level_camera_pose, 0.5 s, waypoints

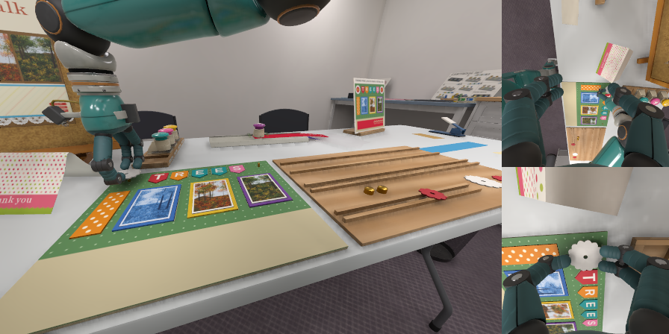R -245 150 297, 0 100 1, -25 -1 97, 37, tips 0 -28 130, 12 26 131, -12 25 131. L -361 -116 130, 0 100 0, -25 -1 97, 67, tips 0 43 146, 12 -41 146, -12 -41 146. Base. Head -14 24. Camera 929, 0 41 91, 100 0 0
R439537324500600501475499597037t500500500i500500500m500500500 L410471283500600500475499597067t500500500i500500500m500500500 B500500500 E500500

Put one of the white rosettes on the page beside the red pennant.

R439539324500600501475499597022t500502499m500498500 L410471283500600500475499597068
